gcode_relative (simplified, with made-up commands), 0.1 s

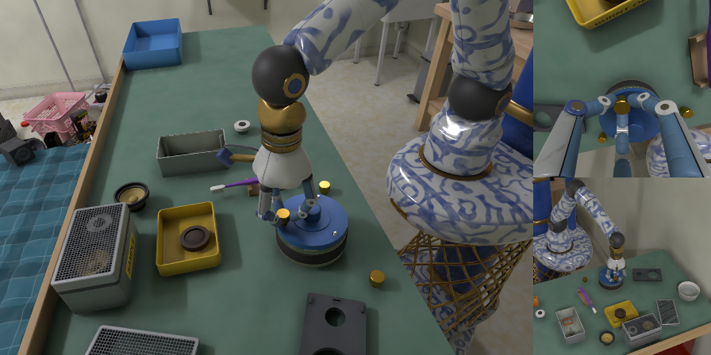R 529 78 970, 0 1 -100, -87 -49 -1, 19, tips 0 -17 147, 15 9 146, -15 9 146. Base. Camera 684 469 1413, -24 -72 -65, -94 35 -4

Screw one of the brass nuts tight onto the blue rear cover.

G91 G1 X0.0 Y0.0 Z0.0 A0.0 B0.0 C-0.3 S4.0
